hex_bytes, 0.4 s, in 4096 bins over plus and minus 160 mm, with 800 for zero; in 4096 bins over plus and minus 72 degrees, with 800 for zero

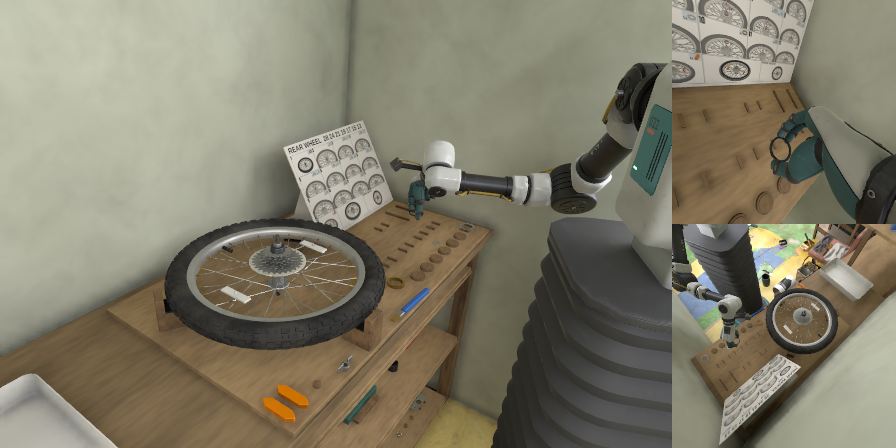R 251 565 1221, 0 100 1, -2 -1 100, 35, tips 14 22 124, 24 72 125, 6 73 125, -10 41 57, -22 42 52. Base. Camera 1477, 2 45 89, 100 -4 0

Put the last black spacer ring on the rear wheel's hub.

AFA75F6558047FD8A9CA48008008008008008008008008008008008007F98167EE800800800
